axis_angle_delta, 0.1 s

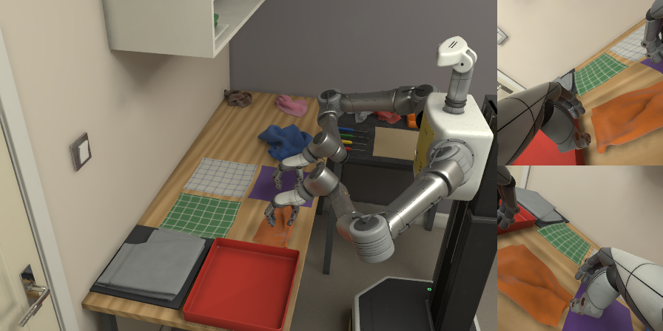R 590 -3 110, 9 1 -100, 100 -1 9, 38, tips 14 24 134, 25 78 136, 7 78 135, -12 78 131. L 590 206 110, 9 0 -100, -100 -1 -9, 38, tips 14 -23 134, 25 -78 135, 6 -78 135, -12 -78 131. Base. Camera 493 1594 1195, 13 -84 -53, -99 -15 0

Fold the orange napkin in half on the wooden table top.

right position: 0.1 0.0 0.2; rotation: -0.13 0.99 0.04 0.3; thumb: 0.0 0.0 0.0; index: -0.1 0.0 0.0; ring: 0.0 -0.1 0.1
left position: 0.1 0.0 0.3; rotation: 0.76 0.65 0.03 0.3; thumb: 0.0 0.0 0.0; middle: 0.1 0.0 0.0
